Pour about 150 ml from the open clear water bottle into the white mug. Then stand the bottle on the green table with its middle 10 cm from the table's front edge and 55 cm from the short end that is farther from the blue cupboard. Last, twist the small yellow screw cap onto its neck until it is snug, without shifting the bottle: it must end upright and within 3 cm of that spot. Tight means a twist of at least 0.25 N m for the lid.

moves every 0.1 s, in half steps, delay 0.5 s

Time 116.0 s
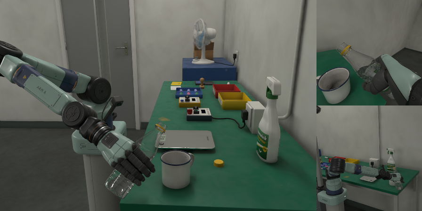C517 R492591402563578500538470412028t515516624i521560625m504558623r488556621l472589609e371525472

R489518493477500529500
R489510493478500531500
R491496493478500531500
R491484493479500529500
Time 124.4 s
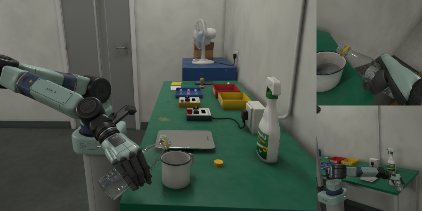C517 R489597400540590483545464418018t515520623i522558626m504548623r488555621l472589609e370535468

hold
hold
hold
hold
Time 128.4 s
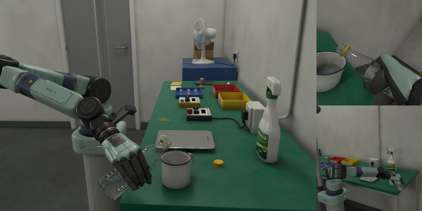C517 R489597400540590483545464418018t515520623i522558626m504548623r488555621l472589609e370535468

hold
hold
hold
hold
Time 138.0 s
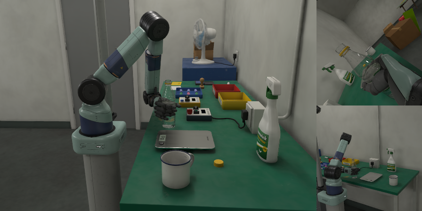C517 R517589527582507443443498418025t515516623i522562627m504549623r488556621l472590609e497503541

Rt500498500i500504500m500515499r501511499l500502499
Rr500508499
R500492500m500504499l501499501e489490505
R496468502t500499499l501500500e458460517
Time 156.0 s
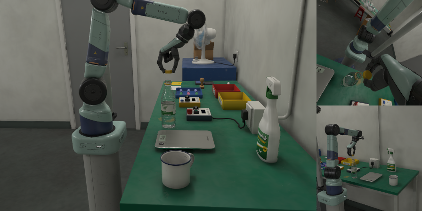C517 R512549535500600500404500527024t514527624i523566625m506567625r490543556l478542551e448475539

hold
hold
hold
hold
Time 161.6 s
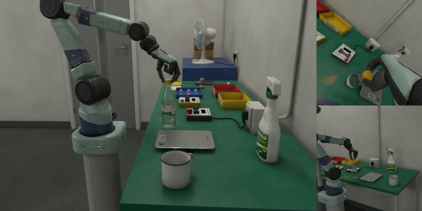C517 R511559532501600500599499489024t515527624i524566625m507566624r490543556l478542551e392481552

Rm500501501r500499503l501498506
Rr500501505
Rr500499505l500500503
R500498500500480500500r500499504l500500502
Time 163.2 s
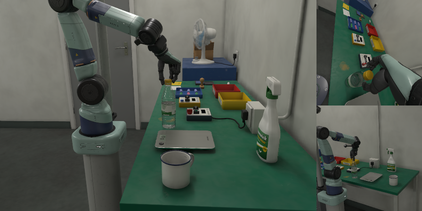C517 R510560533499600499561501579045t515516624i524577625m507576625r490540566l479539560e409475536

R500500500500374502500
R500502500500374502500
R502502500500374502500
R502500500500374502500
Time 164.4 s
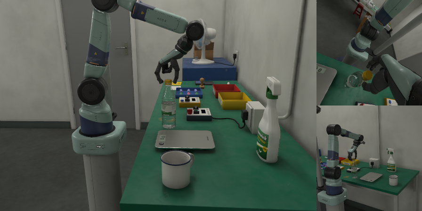C517 R510560533500600501404500528045t515516624i524577625m507576625r490540566l479539560e450475536

R504488498t500511501i500489501m500488500
Rt500509500i500496500m500494499
Rt501500500m500498499
Rt501506498i499497499m499496498r500500499l500500499
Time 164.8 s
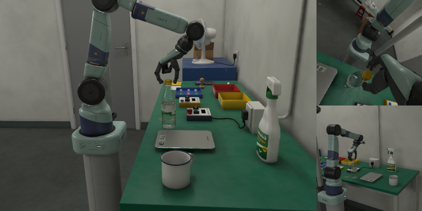C517 R510560533500600500404500527045t515517624i524576625m507576625r490540566l479539560e450475536

Rt501511496i499494498m499493497r500500497l500500497
Rt501515496i499493498m499492497
Rt501516496i499493498m500492497r500500497l501500497
R500502500t501522493i498490497m500489496r500500497
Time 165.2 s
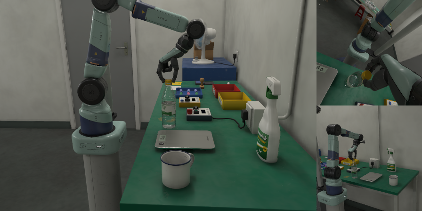C517 R511558532500600500404500527027t515525625i524567626m507566626r490540566l479539560e450475536

R500506500t501523493i498489497l501501498
R500512500t500517496i499491498m500491497r500500497l500500498
R500514500t500516496l500500498
R500516500t500519495m500490497r500501497l500500498
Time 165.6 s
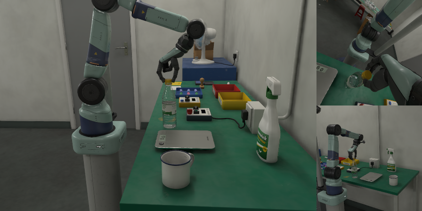C517 R511558532500600500404500527025t516526624i524566625m506565625r490540563l479539557e450475536

Rt501522493i498490497m500490496l500501498
R500510498t501524492i498490497m500489496r500501498l500501498
R498508498r500501498
Rl500501499
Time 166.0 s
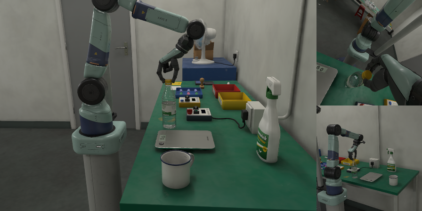C517 R511559532500600500404500527024t515526624i524565625m506565625r490540560l479540554e450475536

R500508500500502502500m499489496r499501499
R500510500500532502500
R500510500500568500500
R500508500500598500500
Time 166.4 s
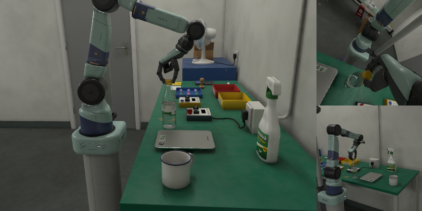C517 R511559532500600500404500527023t515526624i524565625m507564625r490541557l478541552e450475536

R500508500500612500500
R500508500500618500500
R500510500502620500500
R498508500502620500500
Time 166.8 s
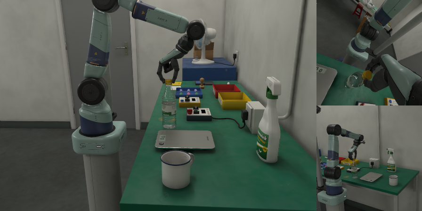C517 R511559532500600500406500535023t514526624i524565625m506564625r490542556l478542551e450475536

R500508500502618500500
R500508502500618500500
R500508500500618500500
R498508502502620500500
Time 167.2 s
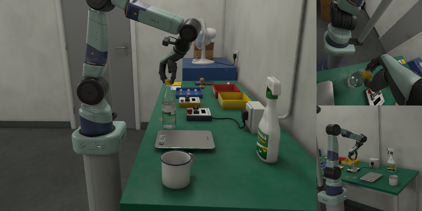C517 R511559532500600499443501582023t513526624i524565625m506564625r490542556l478542551e446474535

R500508500502620500500
R500508500502620500500
R500510500500620500500
R498508500500618500500t507524493i498490497r500501500
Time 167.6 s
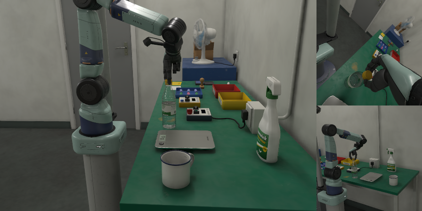C517 R511559532500600499505501600023t513526624i524564625m506564625r490542556l478542551e433473535

R498508500500618500500
R498508500500618498500t510523493m500486495
R500508500500616498500
R500500500500492500500t512524493
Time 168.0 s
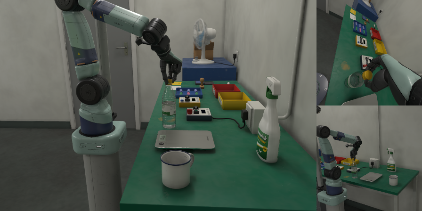C517 R511559532499600500565500576023t510527623i524564625m506565625r490542556l478542551e415474538

hold
hold
hold
Rt503525492i498489497m499490497
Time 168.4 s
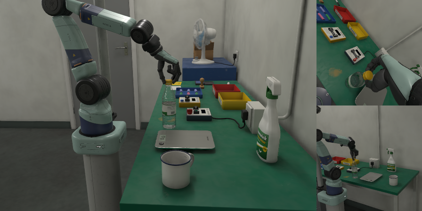C517 R511559532499600501598500520023t509527623i524563625m507566625r490543556l478542551e398478544

Re505498505
hold
Rt500512497i499494498m500495498
R500500500t500499500i500499500m501500500
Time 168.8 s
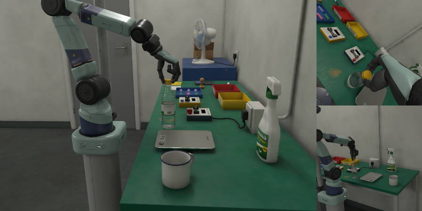C517 R511559532499600501596501529024t518526624i524565625m507563625r490543556l478542551e398478544

R500498500t500497500i500502500m500502500
R500496500t500496500i500504500m500504500
R500492502500492500500t499491500i500511500m500513500r500499502l500499501
R500486502500476500500t497491500m500513500r500499504l500500503
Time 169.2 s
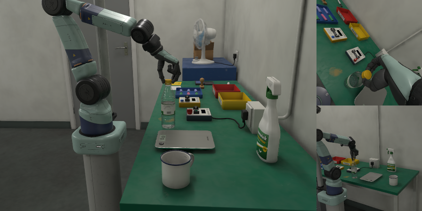C517 R511559532499600501595501531023t519526624i523566625m506563625r490543556l478542551e399478544

R500478500500454498500t497495500m500509500l500499503
R500468500500432498500m500503500r500499506l501498505
R500466500500416498500l501498504
R500472500500408498500t499501500r500499505l500500503
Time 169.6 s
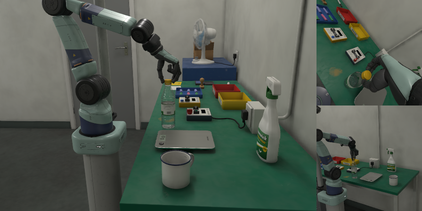C517 R511559532499600501595501532031t519522624i523569625m506567625r490543556l478542551e399478544

R500480500500404500500r500500502l500500502
R500484500500404500500r500500502
R500486500500404500500l501500501
R500488500500404500500l501500501
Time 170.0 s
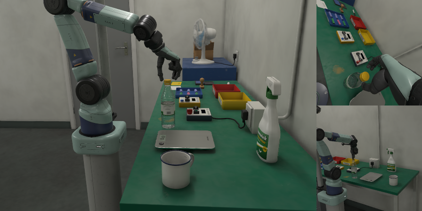C517 R511555532500600500583500555048t516515624i523578625m506578626r490541562l478540556e402477541

R500488502500404500500
R500488502502404502500
R498486502500406502500
R500488500500410502500
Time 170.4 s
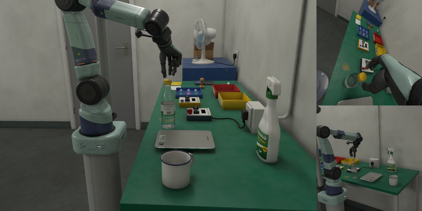C517 R511551532500600499544500590047t515516624i523578625m506578626r490541566l478539559e414474538

R500488500500416500500
R500490500500426502500
R500492500500446502500
R500496500500468502500
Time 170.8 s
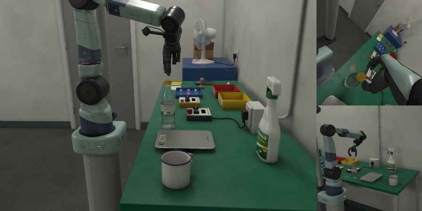C517 R511549533501600500491500600047t515516624i523578625m506578626r490541566l479539559e429473535

R500498500
hold
hold
hold
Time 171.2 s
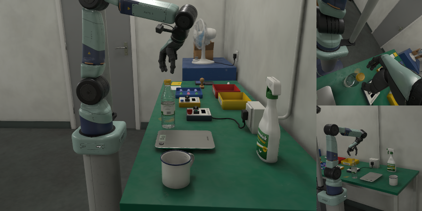C517 R511547533500600500447500585047t515516624i523578625m506578626r490541566l479539559e439473534

Rt504502500i501504500
Rt529517498i501519499m500511502r500499504l500500501
Rt549539486i502541491m500536500r498509534l499500516
Rt547558469i502555475m499557489r494551553l493521540
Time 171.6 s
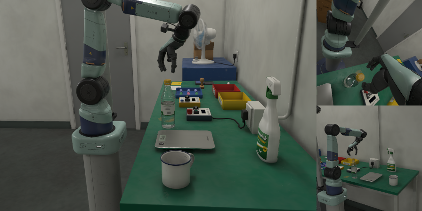C517 R511547533500600500439500579047t515516624i523578625m506578626r490541566l479539559e441474534

Rt518565456m498558477r493594531l482564536
Rt489553462i501521483m498537478r494587500l480579509
Rt487528479i501509491r499549482l488555489
Rt494510491m499505494l497524484
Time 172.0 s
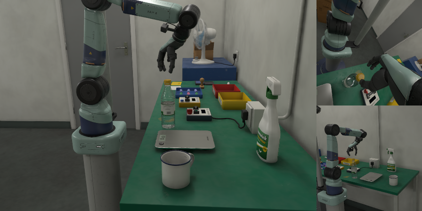C517 R511547533500600500439500579048t534525624i524591625m507585627r490539570l479539561e441474534

Rt495504498r500509491l501508492
R498508500504500503500t495502500
R492524503513500508500t496501501m500501499l501502497
R487546506524500517500l500501499e544508497
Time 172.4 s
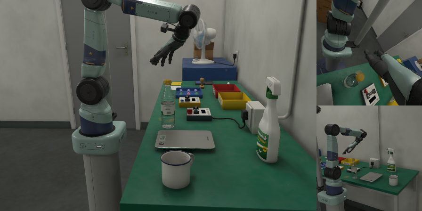C517 R511547533500600500439500579032t563598578i526640601m505650606r482632609l460609598e441474534

R481566508535500526500e568514492
R477580511544500533500e589520487
R475588511549500536500l500500499
R477590509544500533500l500501499
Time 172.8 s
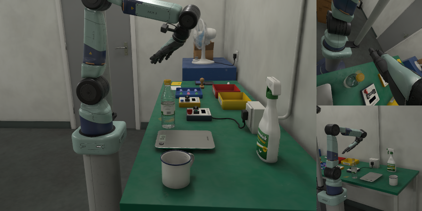C517 R511547533499600501439499579029t556604574i527643597m504653602r482644598l460622586e441474534

R483588508531500524500l500500499
R489578505520500514500l500499501e562528464
R494566503l500499501
R498550500
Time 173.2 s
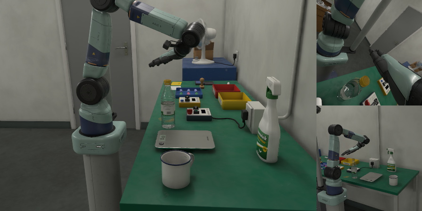C517 R507558535485597520441474577030t556604574i527643597m504654602r482645597l460623585e450475533

R500534500500500500500
hold
R500510500
R500508500
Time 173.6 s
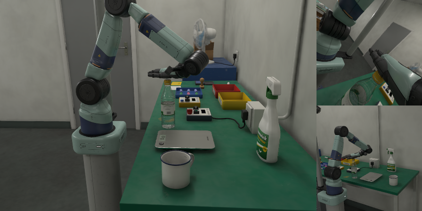C517 R504571537472589537446453570030t556604574i527643597m504654602r482645597l460623585e465481528

hold
hold
R500510500
R500516500
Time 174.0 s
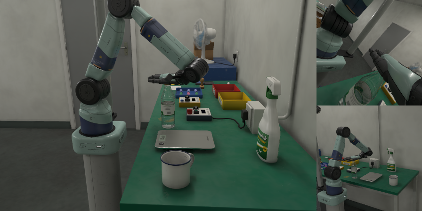C517 R504576537472588538446453570030t556604574i527643597m504654602r482645597l460623585e469482525

R500522500
R500524500
R498526500
R498528500
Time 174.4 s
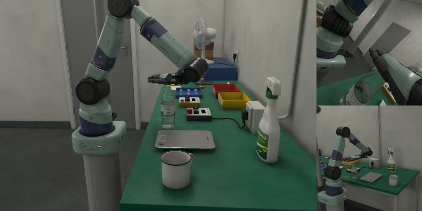C517 R504576537473589537446454570030t556604574i527643597m504654602r482645597l460623585e468482525

hold
hold
R500528502502508504500
R501530506504520503500
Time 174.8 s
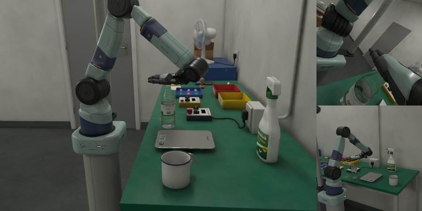C517 R504577537473589537445454570030t556604574i527643597m504654602r482645597l460623585e468482525

R503530508504532503500
R501528510505538505500
R503528510505540505500
R503528510505542505500
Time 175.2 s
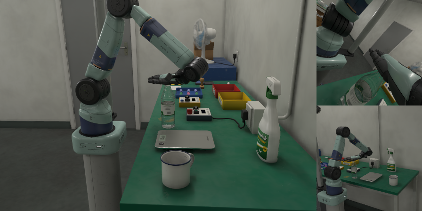C517 R504577537474589536445455571030t556604574i527643597m504654602r482645597l460623585e468482525

R505530509504542503500
R505530509504542503500
R505530509504542503500
R505530509504542503500
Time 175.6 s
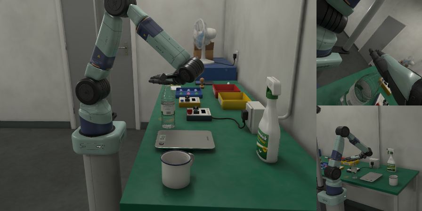C517 R505577537480589540457455578030t556604574i527643597m504654602r482645597l460623585e465481525

R507530509504542503500
R507530507504542503500
R507530507504544503500
R507530507504544503500
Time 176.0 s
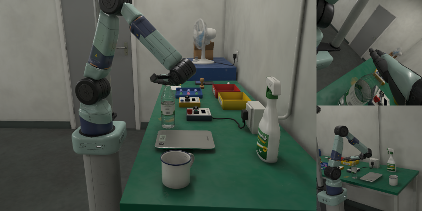C517 R506577539490589544475455586030t556604574i527643597m504654602r482645597l460623585e461479525

R507530505504542503500
R507530505506542503500
R509530505506542501500
R509530505506542501500
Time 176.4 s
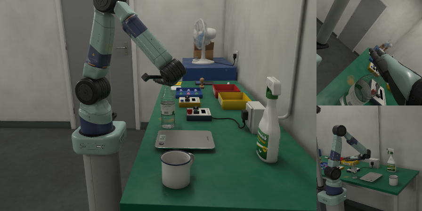C517 R507577539500589545495455589030t556604574i527643597m504654602r482645597l460623585e455477526

R509530505504542502500
R510530503504542502500
R511530505506544501500
R510530503506544501500
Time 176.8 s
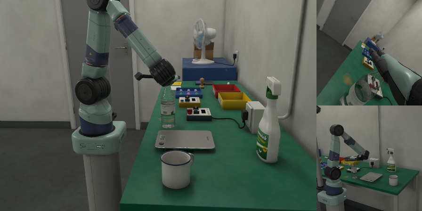C517 R509577540510589544515455588030t556604574i527643597m504654602r482645597l460623585e449475527

R508530503506536501500
hold
hold
hold
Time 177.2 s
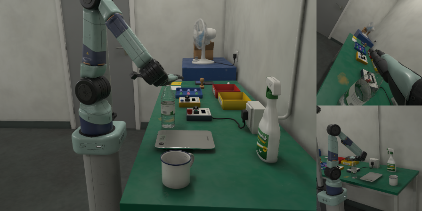C517 R511577540520589541535455582030t556604574i527643597m504654602r482645597l460623585e441474530

hold
R502520500506502501500
R502506498
R501480492
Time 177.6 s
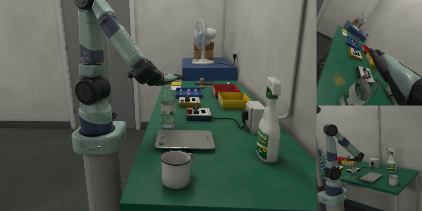C517 R512577540527589537548454575030t556604574i527643597m504654602r482645597l460623585e434473533

R501452488
R500420482
R500398480
R500396480
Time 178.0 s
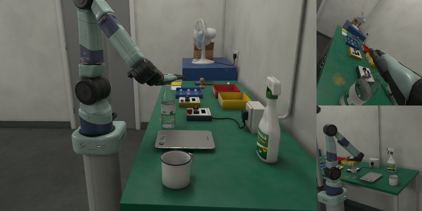C517 R512577540527589536549455574030t556604574i527643597m504654602r482645597l460623585e434473533

R498406482
R498424484
R499440488
R499462492
